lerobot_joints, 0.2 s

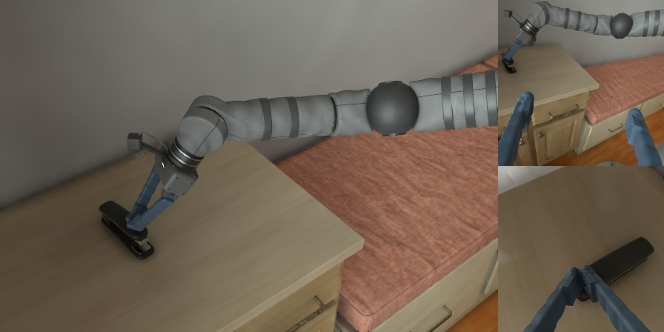R joints 69 3 -55 40 -141 65 -27, 813 7 905, 50 38 -78, 61 -79 0, 0. L joints -13 38 42 135 -99 105 -73, 338 273 1078, 35 -87 -35, -93 -37 -1, 124. Camera 345 633 1668, 27 -72 -64, -94 -33 -2
{"right_j1.pos": 68.8, "right_j2.pos": 2.6, "right_j3.pos": -55.5, "right_j4.pos": 40.4, "right_j5.pos": -140.7, "right_j6.pos": 64.5, "right_j7.pos": -26.8, "right_grip.pos": 0, "left_j1.pos": -12.8, "left_j2.pos": 38.3, "left_j3.pos": 41.7, "left_j4.pos": 134.6, "left_j5.pos": -99.0, "left_j6.pos": 105.2, "left_j7.pos": -72.8, "left_grip.pos": 100}

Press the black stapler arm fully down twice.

{"right_j1.pos": 66.6, "right_j2.pos": 2.3, "right_j3.pos": -54.6, "right_j4.pos": 39.6, "right_j5.pos": -141.2, "right_j6.pos": 62.3, "right_j7.pos": -27.2, "right_grip.pos": 0, "left_j1.pos": -12.8, "left_j2.pos": 38.3, "left_j3.pos": 41.6, "left_j4.pos": 134.5, "left_j5.pos": -99.0, "left_j6.pos": 105.2, "left_j7.pos": -72.8, "left_grip.pos": 100}
